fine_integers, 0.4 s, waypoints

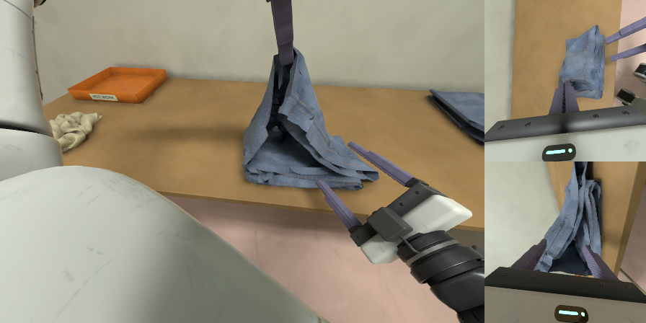R 438 4 915, 68 71 -19, -44 18 -88, 95. L 474 182 1092, 46 -8 -88, -72 -61 -32, 3. Base. Head 35 48. Camera 135 45 1184, 55 38 -74, 57 -82 0
43772,377,91477,-14543,10110,-2218,9490,47388,18163,109172,-26123,13072,-6937,289,0,0,0,6113,8368

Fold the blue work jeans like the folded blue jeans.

44014,2642,91397,-12525,11835,-2170,10112,47364,18173,109203,-26127,13066,-6957,0,2,0,0,6111,8367
